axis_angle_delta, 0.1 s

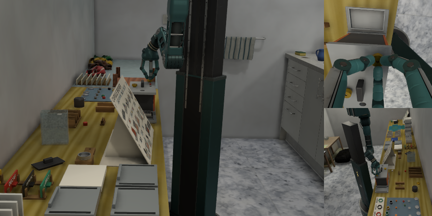R -84 -311 192, 0 0 -100, -31 95 0, 13, tips 0 -16 152, 12 7 151, -13 7 151. Base. Camera 1470 1143 620, -72 -63 -27, -66 75 3

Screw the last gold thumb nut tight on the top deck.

position: 0.0 0.0 -0.4; rotation: 0.00 0.00 -1.00 27.5; gripper: 1.6; thumb: 0.0 0.0 0.0; index: 0.3 0.2 0.2; middle: -0.1 0.1 0.1
base: 0.0 0.0 0.0
